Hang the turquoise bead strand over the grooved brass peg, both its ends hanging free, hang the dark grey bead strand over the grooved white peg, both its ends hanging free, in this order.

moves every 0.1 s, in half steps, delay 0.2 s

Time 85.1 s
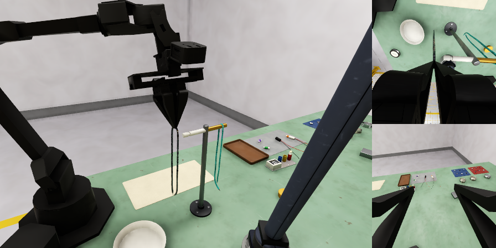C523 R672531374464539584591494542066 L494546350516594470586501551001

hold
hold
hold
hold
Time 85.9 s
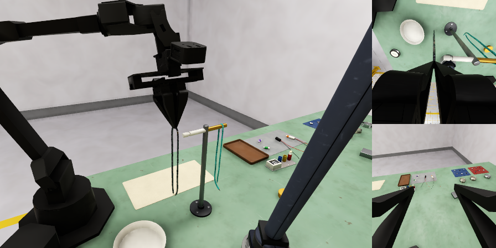C523 R672531374464539584591494542066 L494546350516594470586501551001

hold
hold
hold
hold
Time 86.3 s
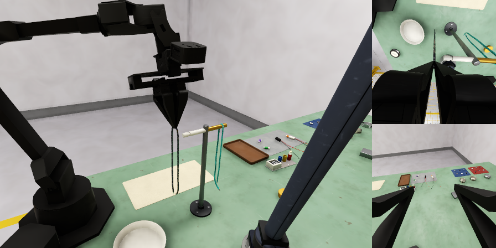C523 R672531374464539584591494542066 L494546350516594470586501551001

hold
hold
hold
hold
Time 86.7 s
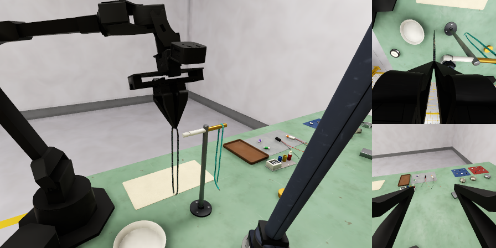C523 R672531374464539584591494542066 L494546350516594470586501551001

hold
hold
hold
hold
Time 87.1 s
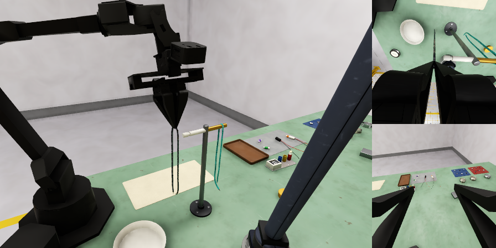C523 R672531374464539584591494542066 L494546350516594470586502551001

hold
hold
hold
hold
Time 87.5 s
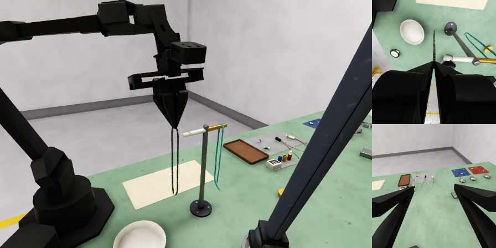C523 R672531374464539584591494542066 L494546350516594470586502551001

hold
hold
hold
hold
